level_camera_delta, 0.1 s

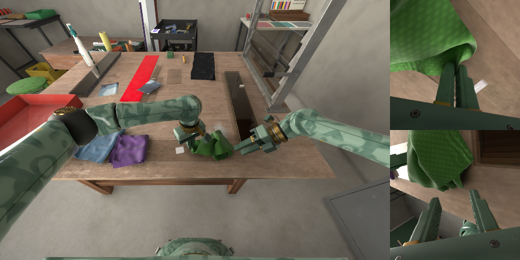R 177 442 271, -70 72 -1, 72 70 5, 40. L -19 479 318, 1 100 1, -86 1 -51, 4. Base. Head 0 50. Camera 498, 0 77 64, 100 0 0

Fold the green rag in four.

R500500500 L498502500500500501502
